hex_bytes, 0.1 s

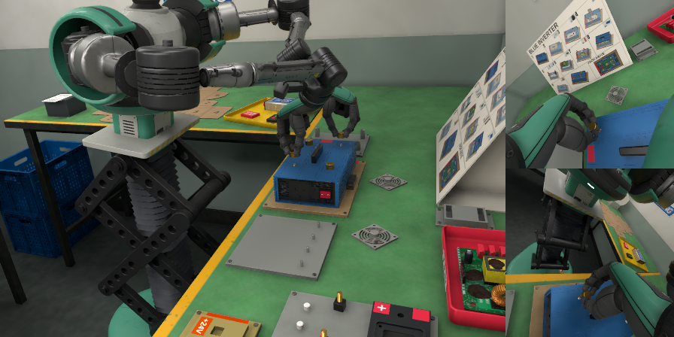R 62 378 936, 0 100 -1, -54 1 84, 8, tips 15 35 124, 24 58 125, 5 59 125, -10 43 56, -22 42 51. L 187 381 1036, 1 100 1, -100 1 2, 9, tips 14 -34 124, 23 -58 126, 7 -58 125, -10 -43 56, -22 -42 51. Base. Camera 492, -3 41 91, 100 8 0

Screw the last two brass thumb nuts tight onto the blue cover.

7FE80080F800800800FFF8008008008008008008008008008008008008008008008017FF810800800800FFF800800800800800800800800800800800800800800800800800800
